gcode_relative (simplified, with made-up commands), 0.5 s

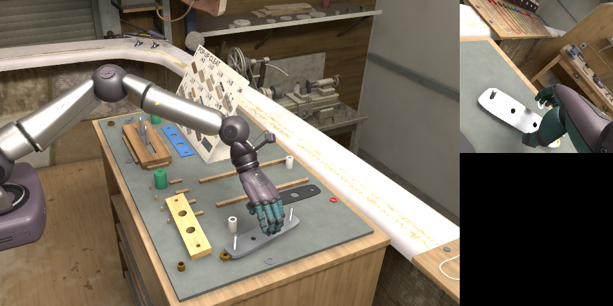R 659 -267 75, -4 -2 -100, 25 -97 1, 73, tips 15 2 125, 21 91 126, 4 90 125, -13 92 122, -28 92 108. Base. Camera 223 -1011 792, 35 78 -52, 91 -41 0

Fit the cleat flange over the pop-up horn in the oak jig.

G91 G1 X-0.6 Y0.0 Z-2.4 A0.0 B0.0 C0.0 S69.9
M100 (thumb) 0.0 -0.1 -0.1
M100 (index) 0.0 -1.8 0.3
M100 (middle) -0.7 -1.0 -0.2
M100 (ring) 0.0 -2.5 0.0
